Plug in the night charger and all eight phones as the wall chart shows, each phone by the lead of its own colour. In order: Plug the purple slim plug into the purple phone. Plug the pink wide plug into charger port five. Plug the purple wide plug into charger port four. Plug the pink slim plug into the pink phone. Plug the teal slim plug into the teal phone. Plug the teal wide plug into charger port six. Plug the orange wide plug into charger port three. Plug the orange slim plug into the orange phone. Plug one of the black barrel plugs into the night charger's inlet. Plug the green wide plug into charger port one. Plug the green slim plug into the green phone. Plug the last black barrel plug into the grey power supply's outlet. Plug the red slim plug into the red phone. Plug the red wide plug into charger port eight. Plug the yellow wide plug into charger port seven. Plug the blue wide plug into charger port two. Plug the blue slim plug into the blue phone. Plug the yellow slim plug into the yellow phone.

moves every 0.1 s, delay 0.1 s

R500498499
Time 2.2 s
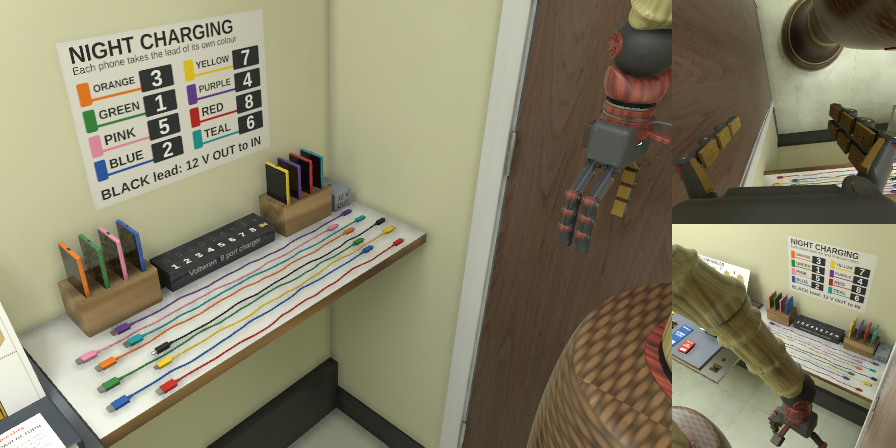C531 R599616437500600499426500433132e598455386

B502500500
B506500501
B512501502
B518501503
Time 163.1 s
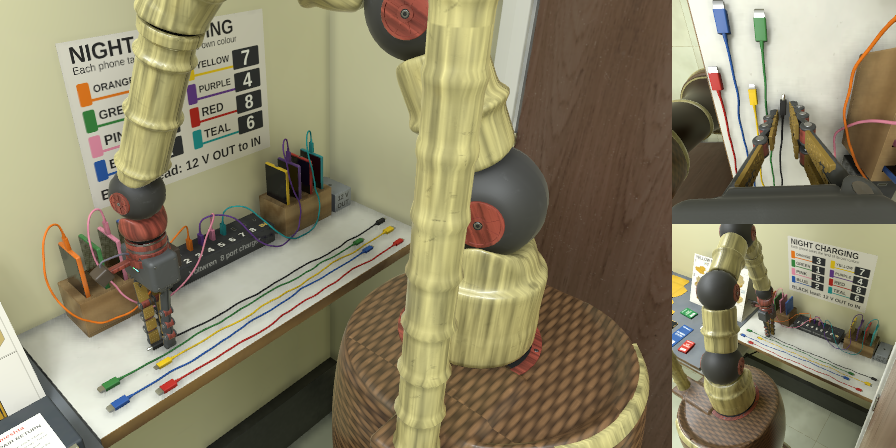C531 R426672440500600500426500567018e473510421

hold
hold
hold
hold
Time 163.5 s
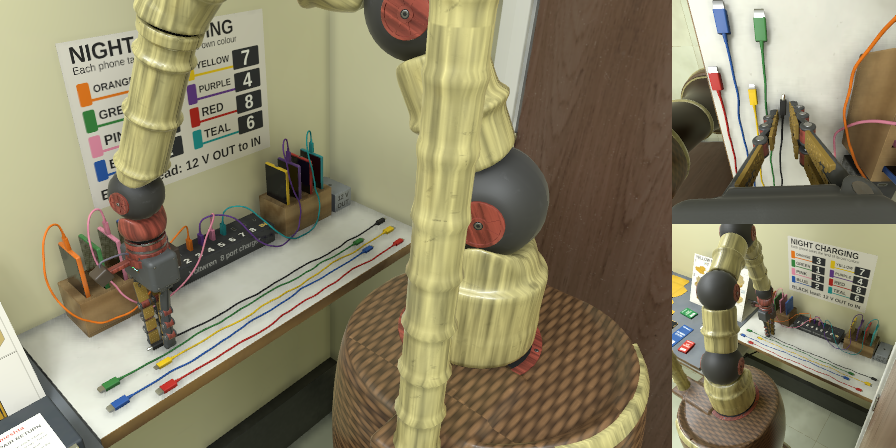C531 R426672440500600500426500567016e473510421

hold
hold
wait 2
R505486503
R509471507
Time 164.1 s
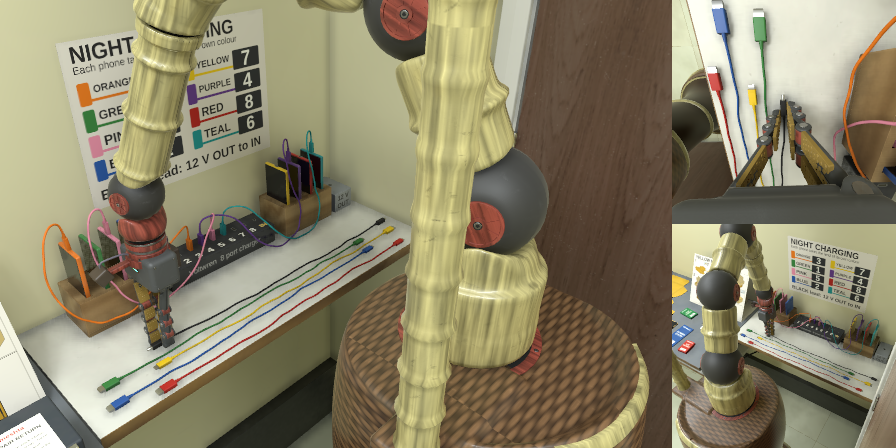C531 R426672440500600500426500567009e472510421

R511455513
R513450517
R511449526503500497500
R507453533506501493500
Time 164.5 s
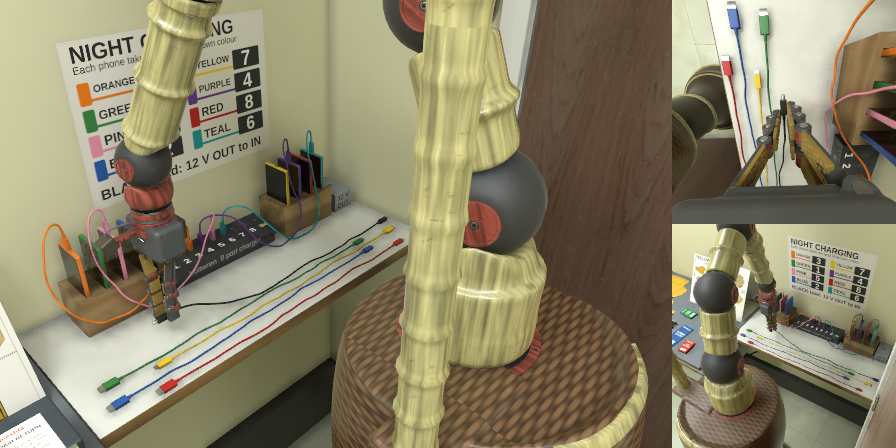C531 R429657445499600500426500567009e482500420

R503459540509502490500
R499463544511502489500
R493469545513502488500
R486475544514502488500
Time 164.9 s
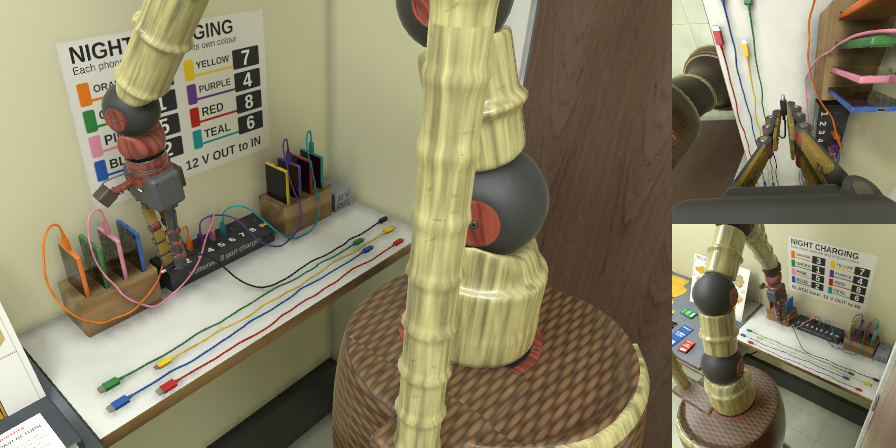C531 R431641460510599510427500568009e487494421

R477486539514501487500
R470493533514500487500
R469499522512500489500
R472499511509500492500
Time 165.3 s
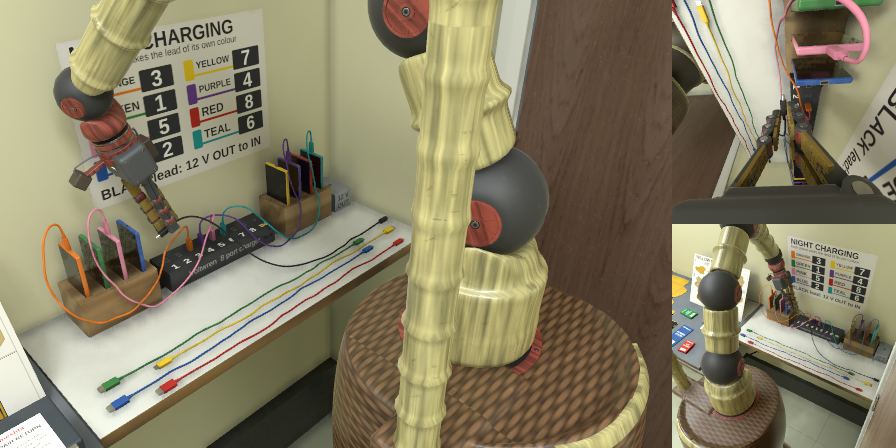C531 R422635475527592527428501569009e476502423

R482497501506499496500
R489495495
R495492494
R497491495500500501500
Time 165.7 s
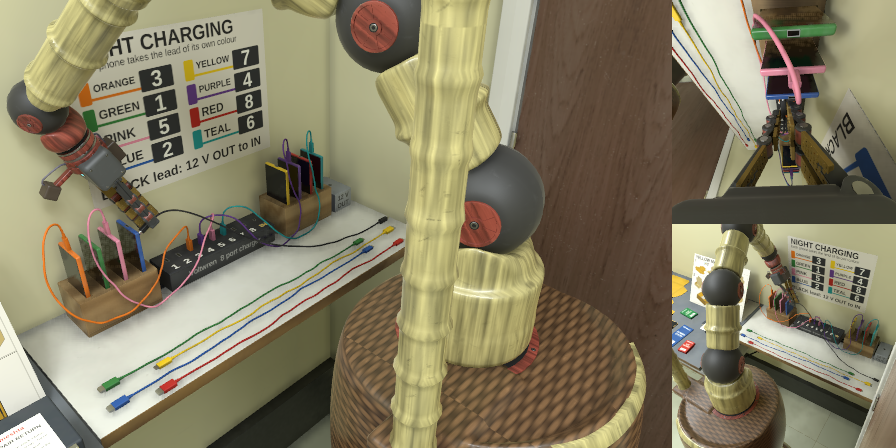C531 R413634477534587535428500569009e468509422

R497490496498500502500
R497491496495500505500
R496491495492500508500
R496492495489500511500
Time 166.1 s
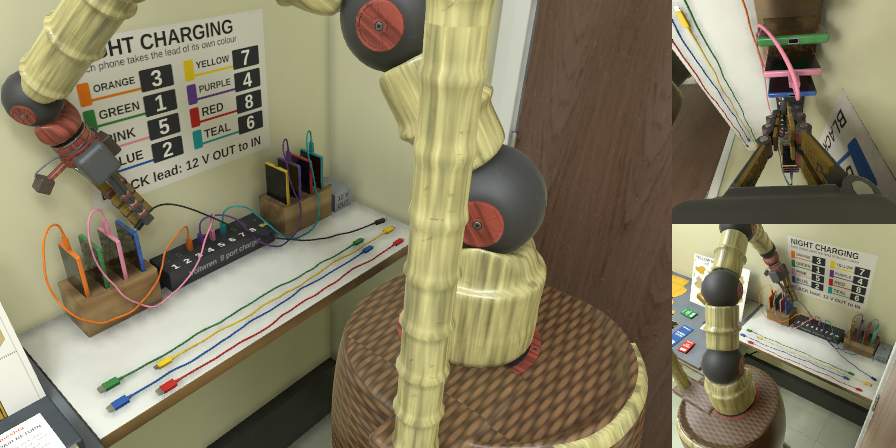C531 R412631476531589533428500569010e470507421

R497494495487500512500
R499497497487500512500
R500498499491500509500
Re498498506
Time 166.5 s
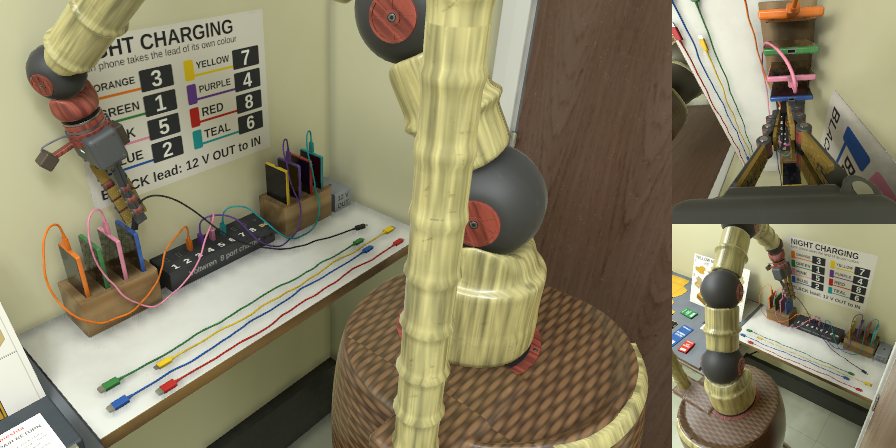C531 R410629474517597518428500569010e476502424

hold
R502498501500500500495
R509498509500500500495
R519498520501500500495
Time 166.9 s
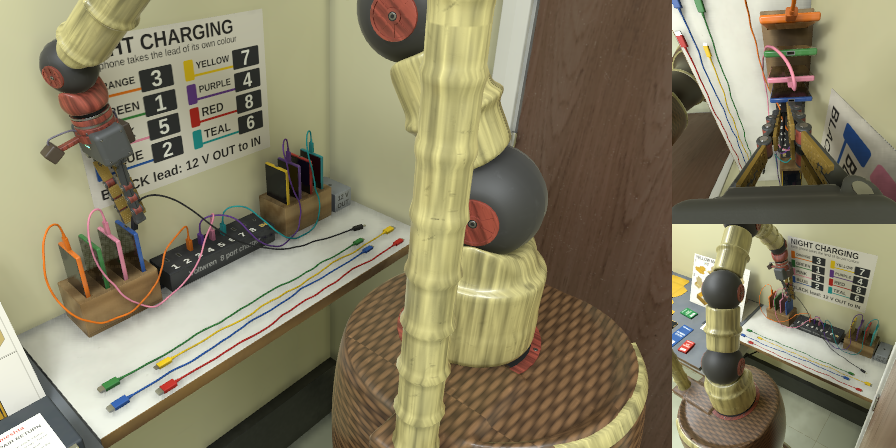C531 R410629474514598514428500569009e477500425

R530498533
R537498540501500500500
R539498544502500500500
R539498545503500499500
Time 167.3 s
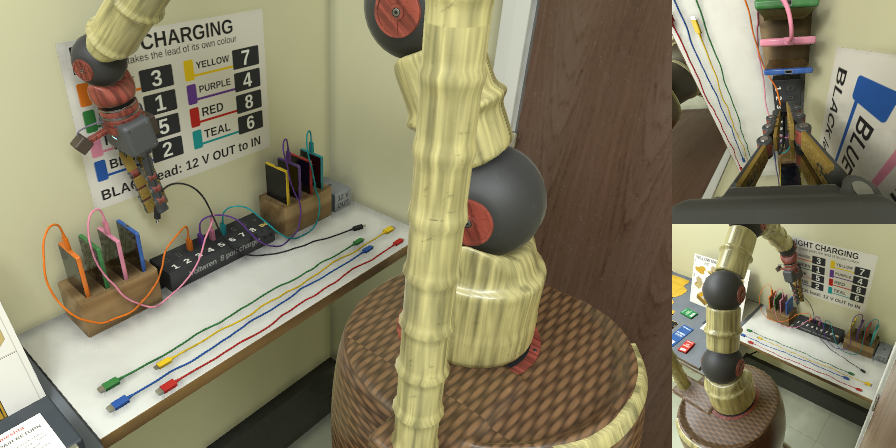C531 R420629485513598515428499569009e483499430

R538497545
R539499545502500499500
R540499545503500499500
R540499545
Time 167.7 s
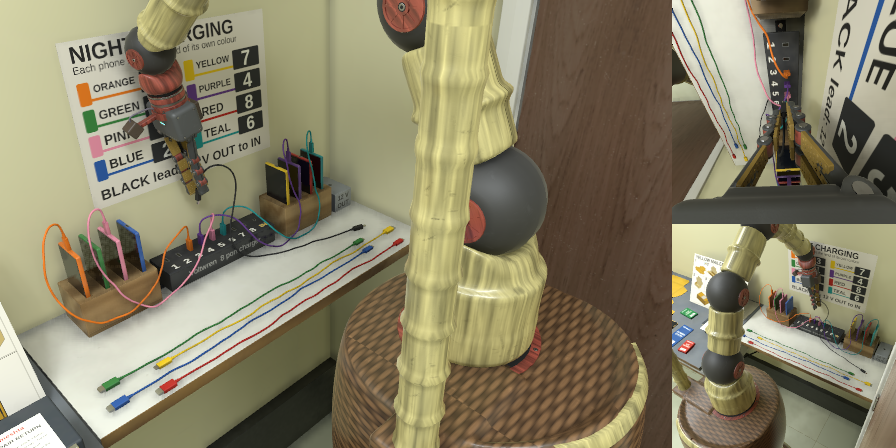C531 R435629504514598517428498569009e490498438

R540498545503500500500
R539500544
R535509540502500499500
R529520534502500499500
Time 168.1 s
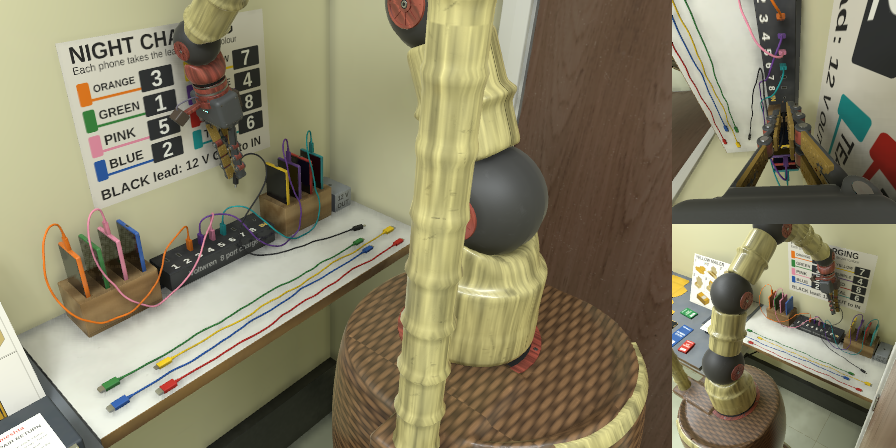C531 R450630522514597520428496569009e497498446

R518534521
R508541508
R502539501
R500529498
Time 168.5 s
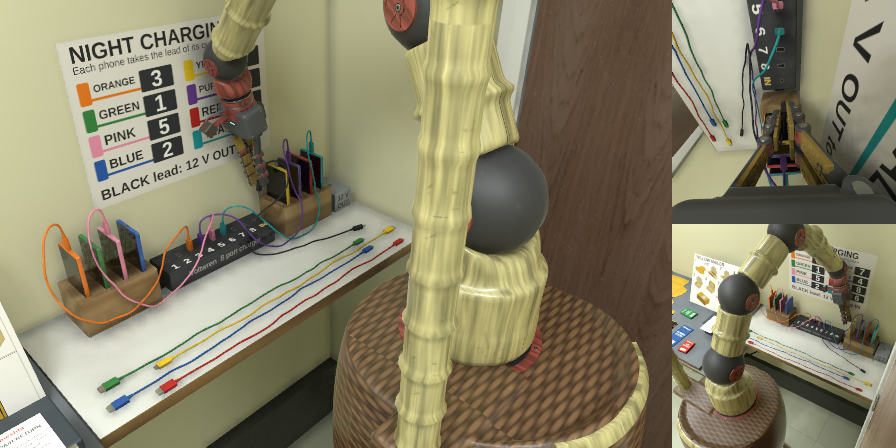C531 R459642532515597520428496569009e497506454

R500516498
hold
hold
hold
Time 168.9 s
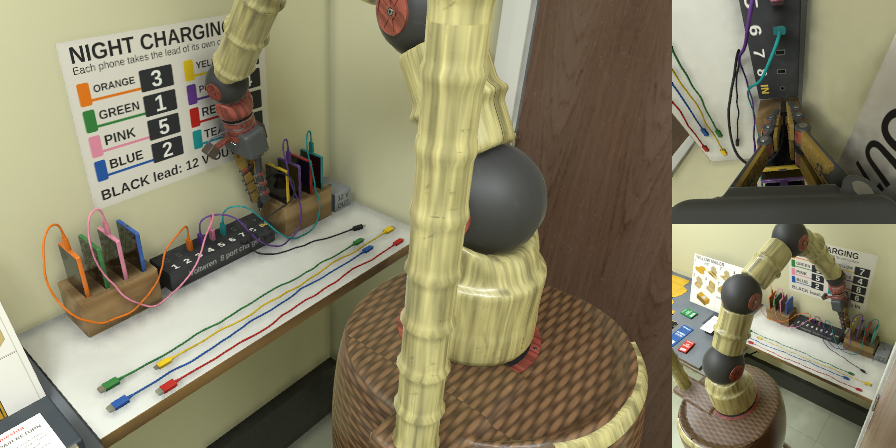C531 R458650532515597521428496569009e495510457

hold
hold
hold
R500499498
hold
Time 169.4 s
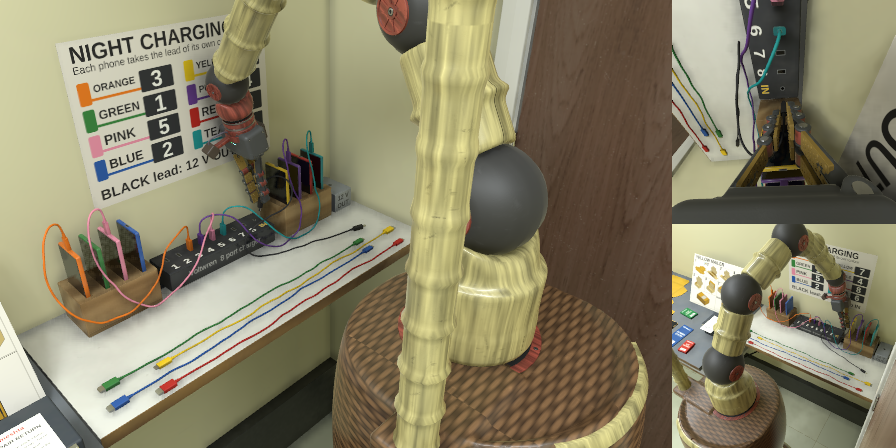C531 R458650532515597521428496569009e495510457

R500498498
hold
R501498499
hold
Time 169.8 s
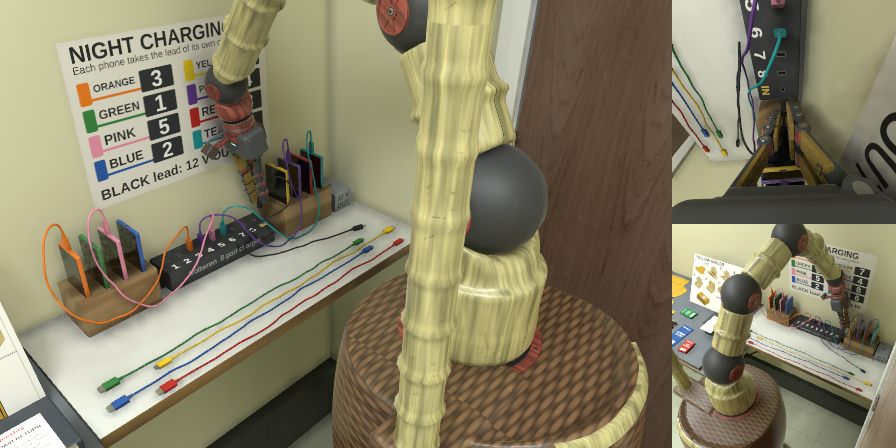C531 R458650532515597521428496569009e494510457

R499500497501501499500
R496502494503501497500
R493503491504500496500
R491504489505500496500
R493504492504500497500
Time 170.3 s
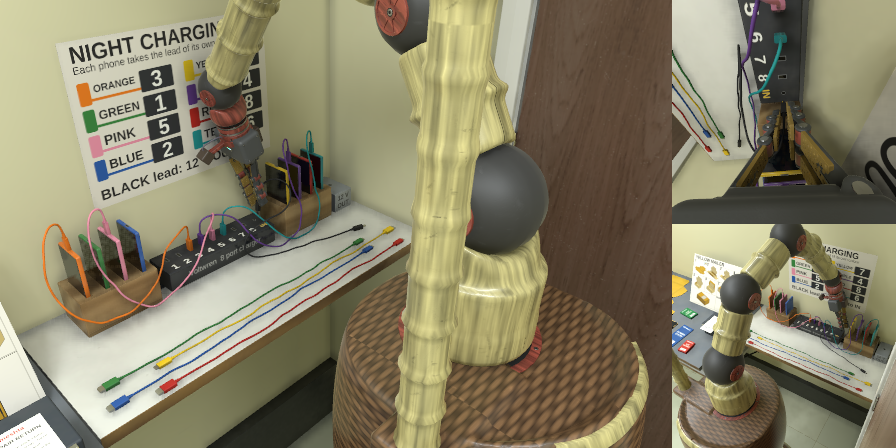C531 R457652530518595524428496570009e492511455

R497505496
R500506499
R501507500
R501505500
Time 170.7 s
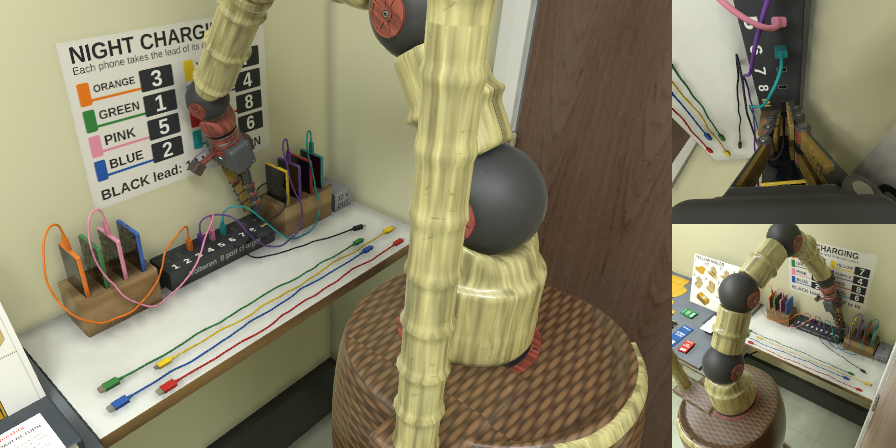C531 R454654528521594527428496569009e489513454

R501503499
hold
hold
R501504499
R501506499
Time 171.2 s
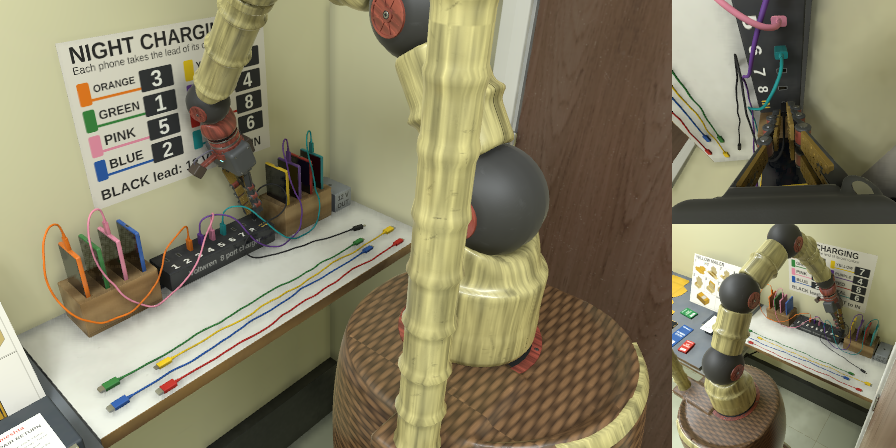C531 R455655528521594527428496569009e489514455

R501506499
hold
R501504499
hold
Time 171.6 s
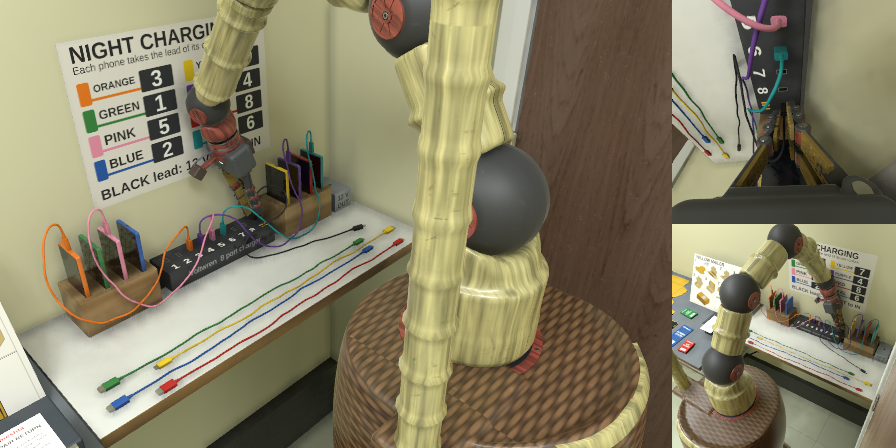C531 R455656528521594527428496569009e488515455

hold
R501504499
R501506499500500500514
R501503499500500500506
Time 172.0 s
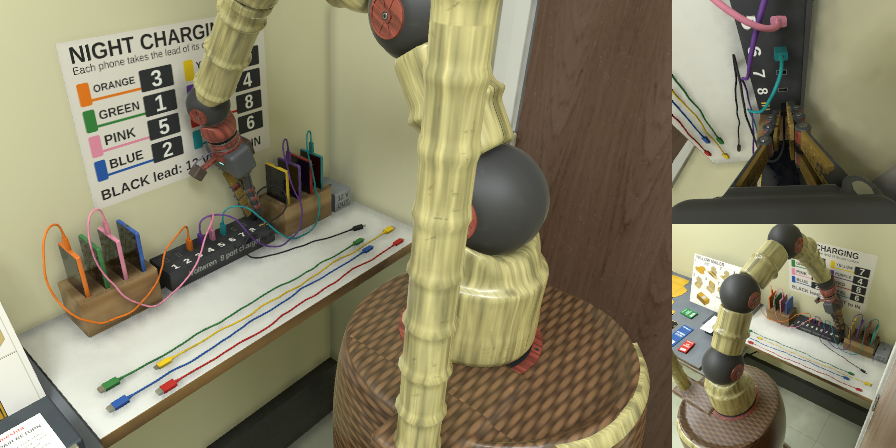C531 R455657528521594527428496569009e488515455

R501500499500500501510
R501499499
hold
hold
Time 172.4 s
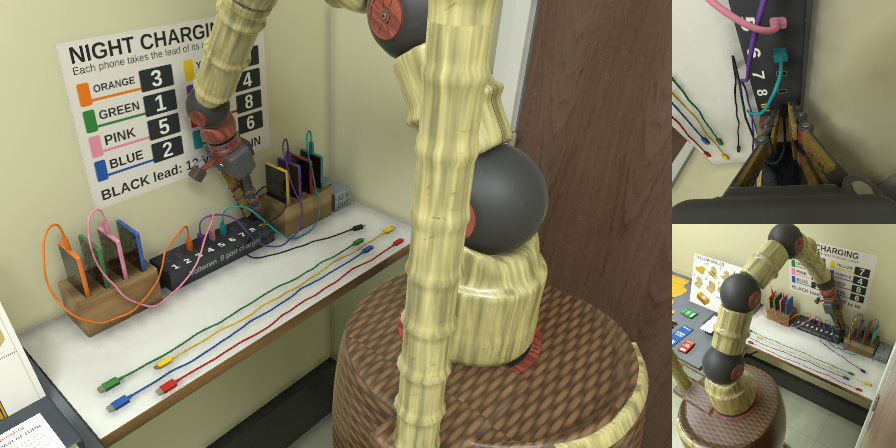C531 R454657528521594527428496569017e488515455

R502494499
R503483500
R503469502
R503454503
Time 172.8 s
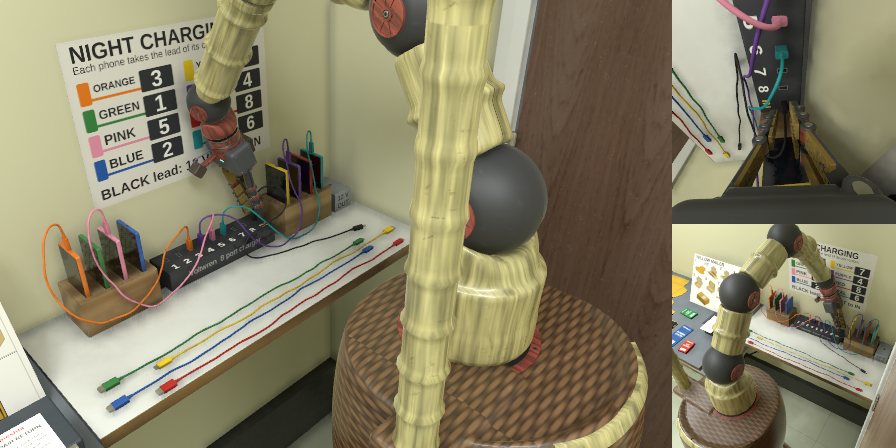C531 R455653528520594528428495569019e489513454

R504448501499500500504
R508449490498500501500
R511456477496500502500
R515473462494500504500
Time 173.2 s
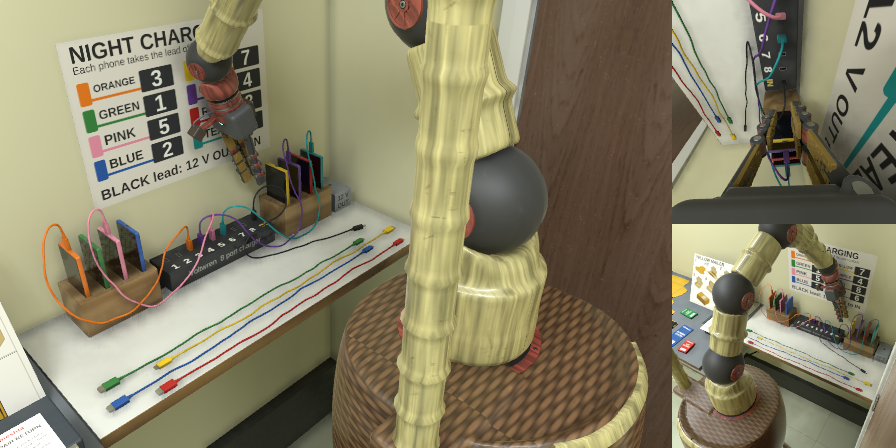C531 R457634527519595527428495569023e496502448

R517488452492500505500
R518499446490500506500
R517500445490500506500
R516500445490500506500
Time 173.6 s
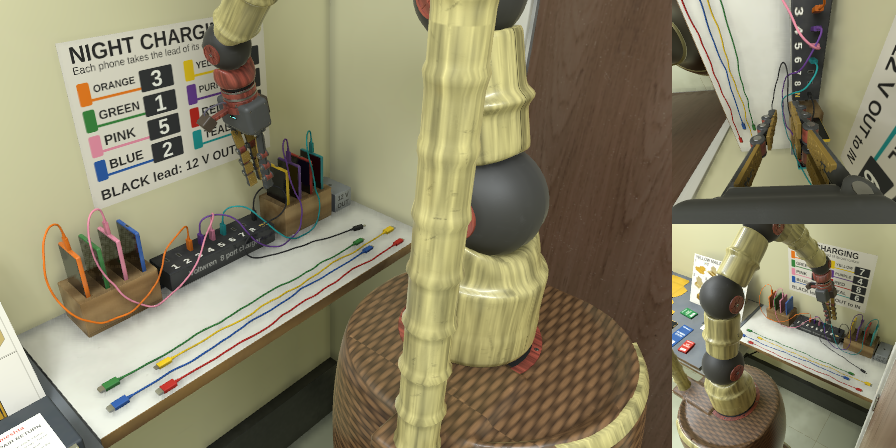C531 R463629508511598517428497569023e505491438

R514500444490500506500
R508502443490500507500
R500504443490500507500
R490506446
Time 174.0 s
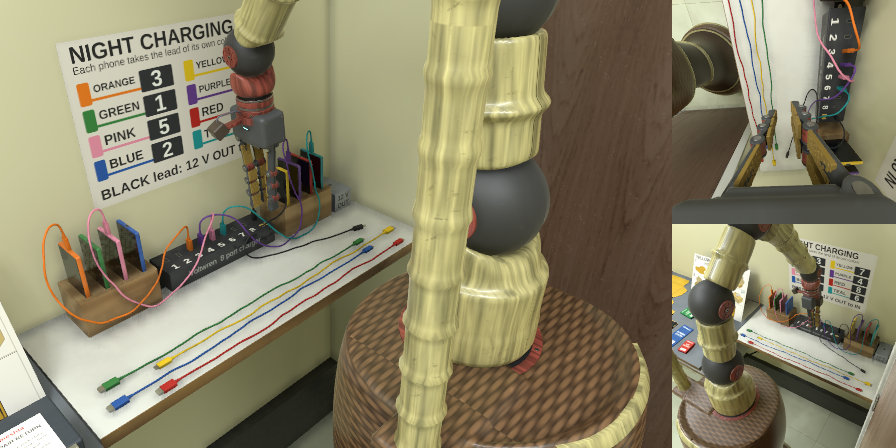C531 R468630485502600505428498570023e513485428

R481508449
R472510452498500500500
R466511455
R464511458
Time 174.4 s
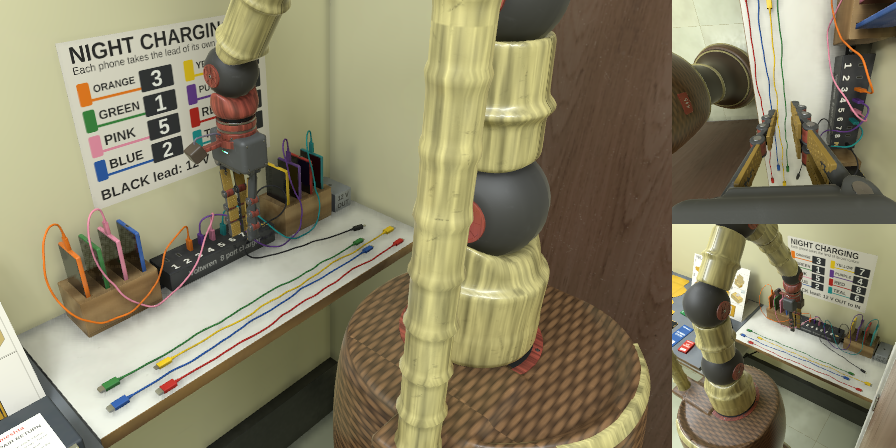C531 R459633465501600501428500570023e511484421

R463511460499499501500
R463511460
R463512460
R463512460
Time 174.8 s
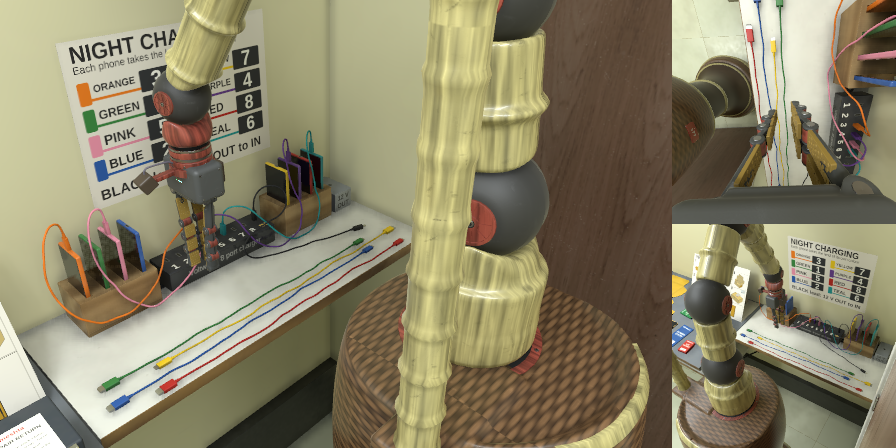C531 R444638449501600501428500569023e502486417

R463511460
R463511459
R463512460
R466516463
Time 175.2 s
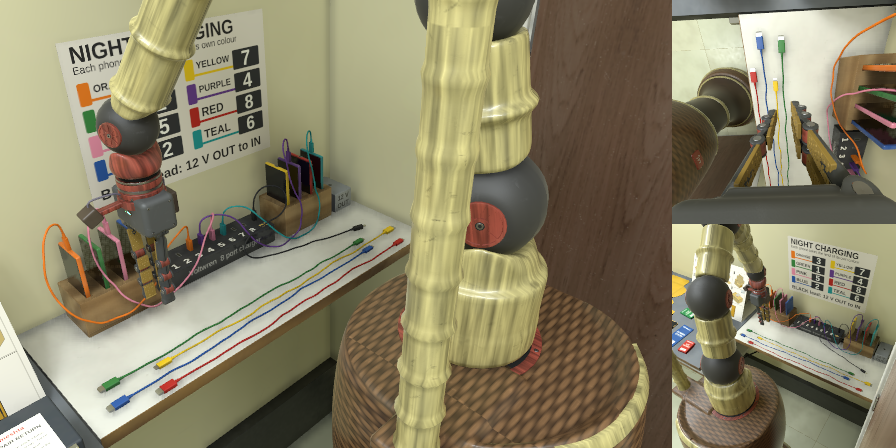C531 R428643433501600501428500569023e491491411

R470522468
R481530478
R490535488
R497533496
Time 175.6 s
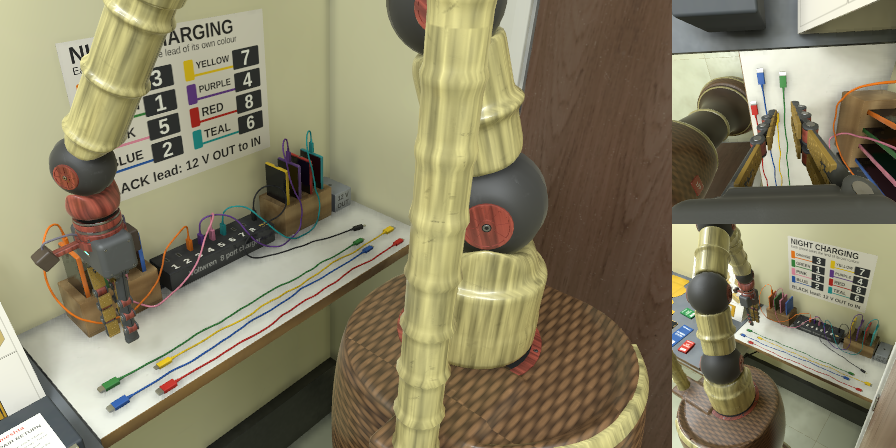C531 R418653422501600501428500569023e479498407

R500527499
R502515500
R502505500
hold
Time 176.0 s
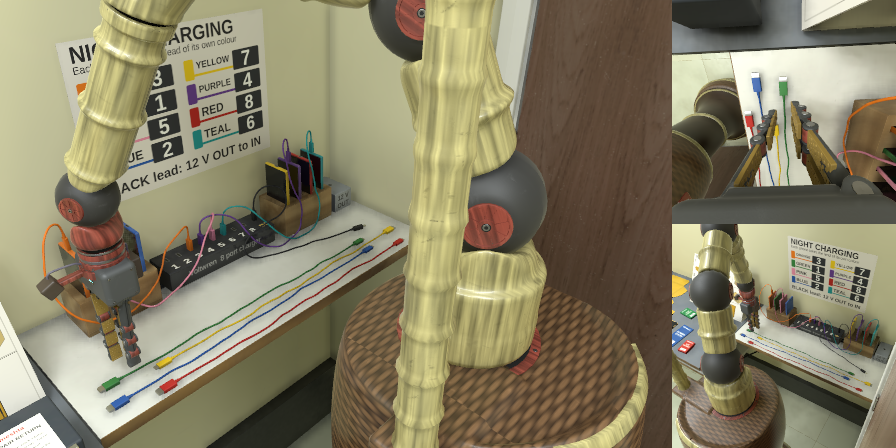C531 R417663421501600500428500569023e473505408

hold
hold
hold
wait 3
R497504496499499500500
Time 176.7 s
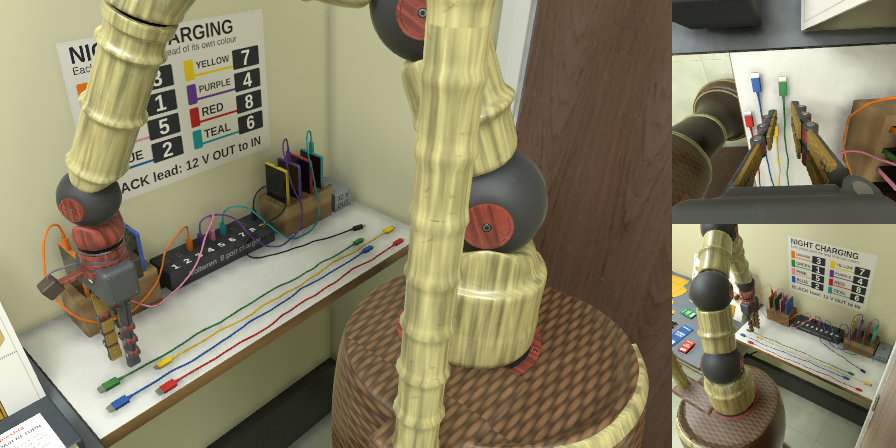C531 R417663421500600500428500569023e473505408

R492509491
R490513490
R493511492500499501500
R497510496500499501500
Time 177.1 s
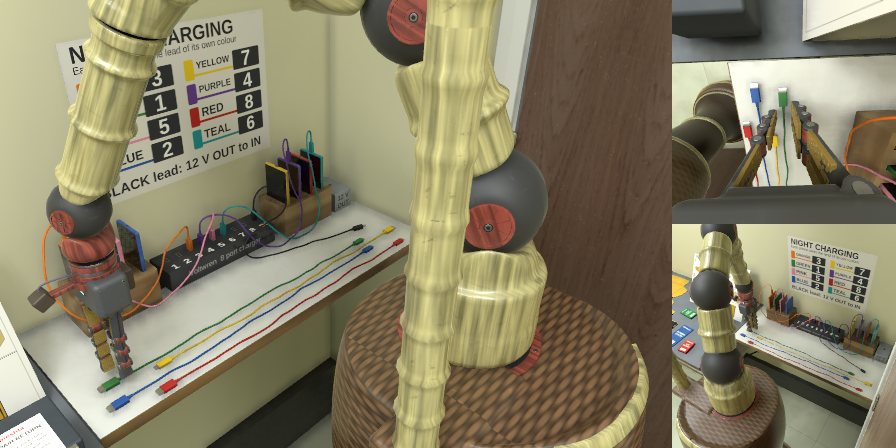C531 R414667418501600500427501568023e469509407

R501508498
R501507500
R501506500
hold
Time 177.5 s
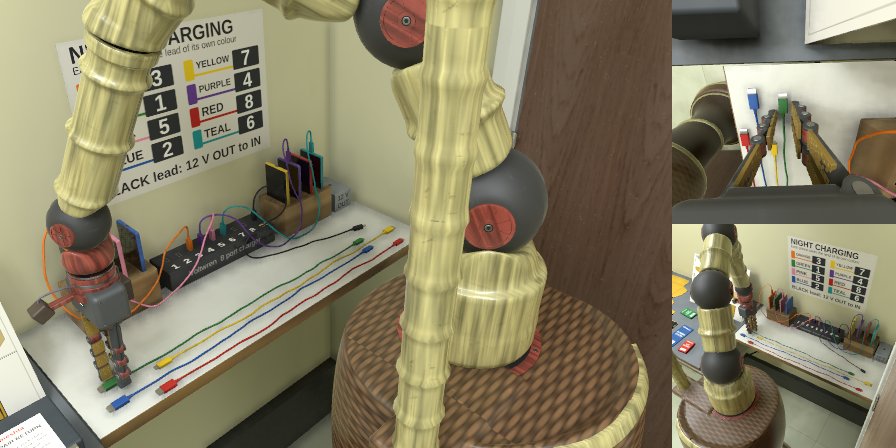C531 R413671418500600500426500568023e467512407

R502501500
R502501500500500500490
hold
hold
hold
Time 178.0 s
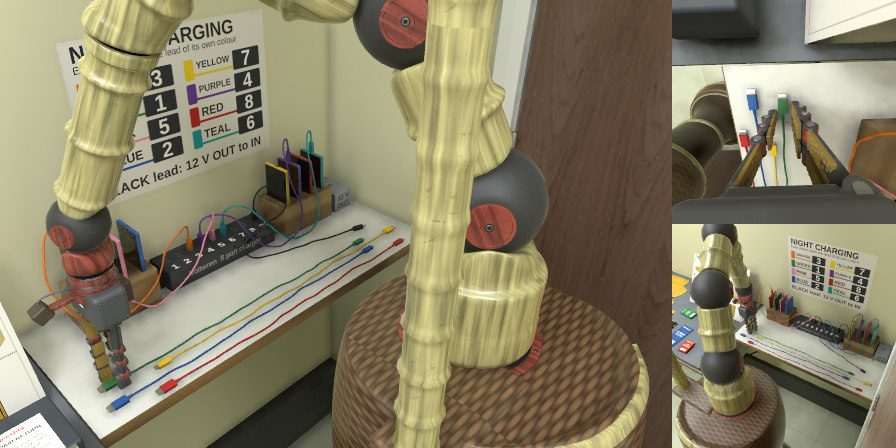C531 R413672418500600500426500568023e466512407

hold
hold
hold
hold
R506487503
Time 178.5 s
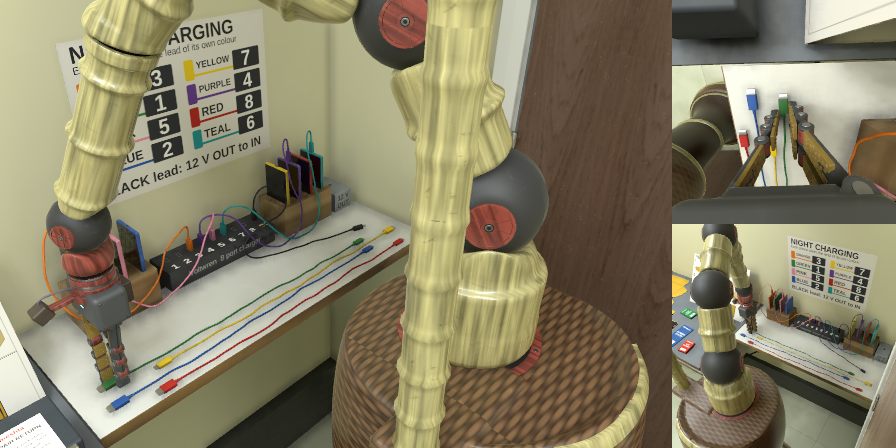C531 R413672418500600500426500568014e466512407

R509472507
R512456513
R514451519
R516453528502500498500
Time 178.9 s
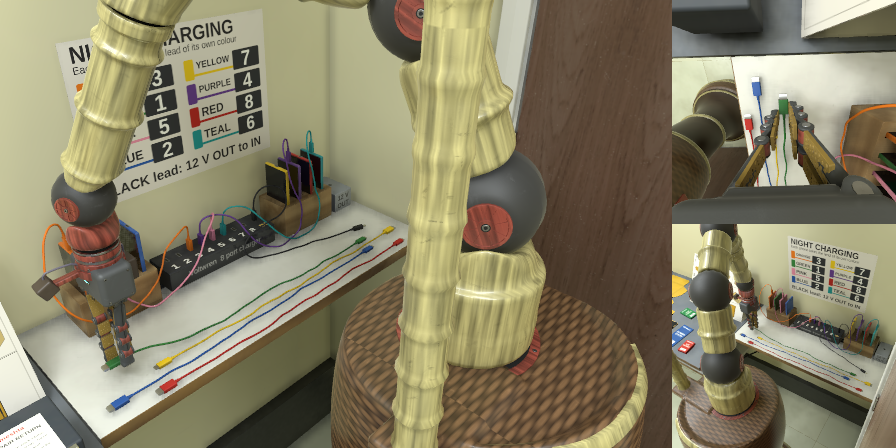C531 R416660421500600500426500568014e473505408

R516460537504500496500
R515470545505501494500
R515476549506501494500
R515478551506501494500
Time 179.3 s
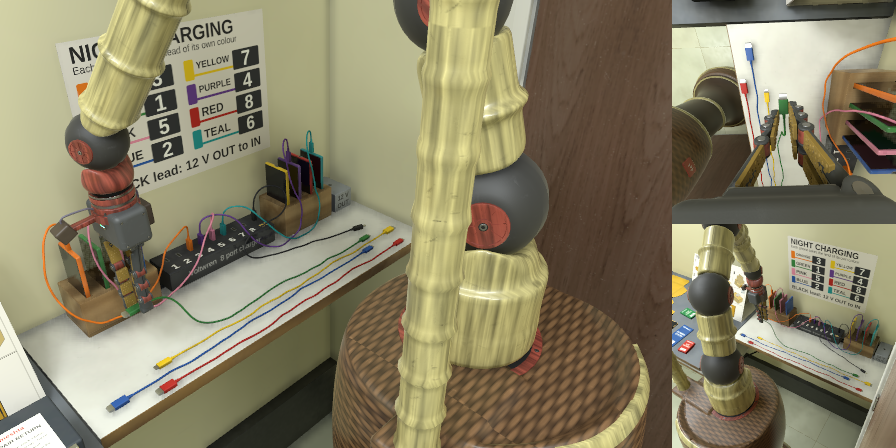C531 R422646436504600504427500568014e483496411

R516478552507500494500
R515478552507500493500
R513480552508501493500
R504483550509501492500
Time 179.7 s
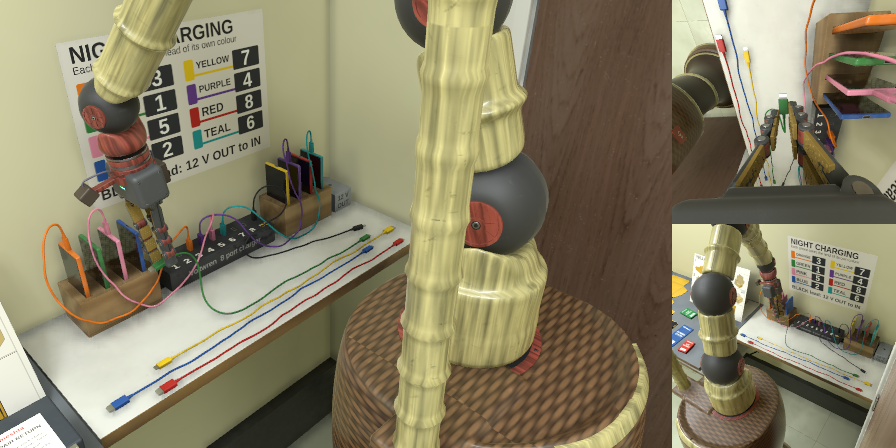C531 R428638457513598512427501569014e486494417

R493487547511500490500
R480492540513500488500
R471497532513500488500
R469499520511500490500
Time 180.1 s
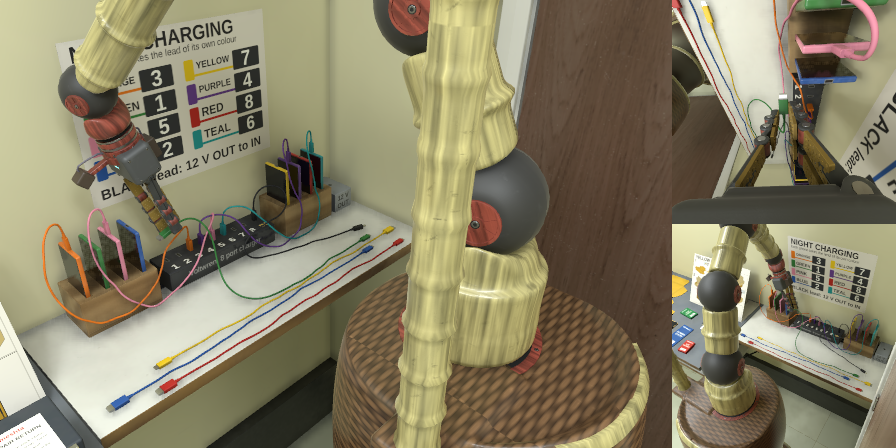C531 R423634475526593526428501569014e480499422

R474499509509500493500
R483497499
R491495494
R495493494
